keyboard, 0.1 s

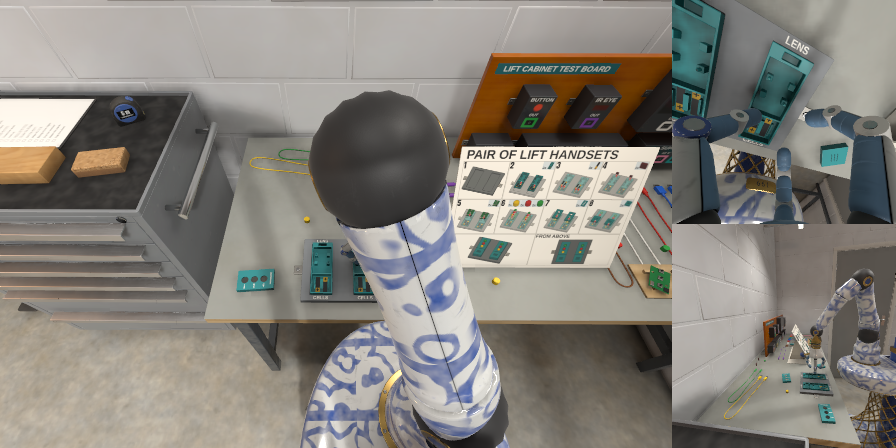R 89 668 364, 7 100 0, 99 -7 -8, 54, tips 0 -36 141, 30 17 138, -30 17 138. Base. Camera 727, 0 82 58, 100 0 0

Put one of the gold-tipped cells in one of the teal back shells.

> d24 s3 e1 x1 thumb 0 1 0 index -2 -2 0 middle 2 -2 0
